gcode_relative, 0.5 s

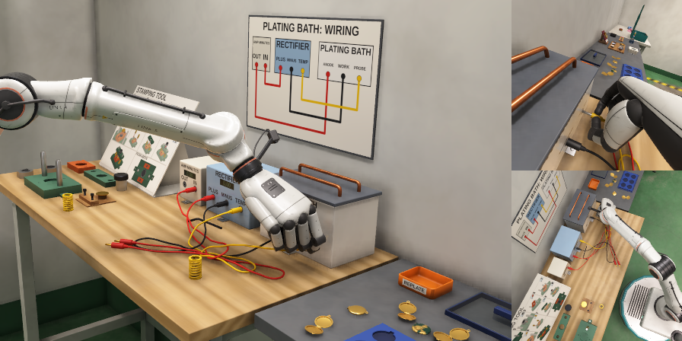R 748 -475 836, 36 1 -93, 1 -100 -1, 0, tips 25 53 154, 26 79 156, 9 65 89, -15 62 79, -32 59 72. Base. Camera -62 -1312 1323, 61 75 -26, 78 -62 2

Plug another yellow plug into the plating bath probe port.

G91 G1 X6.1 Y0.4 Z-0.3 A0.0 B0.0 C0.0 S0.4
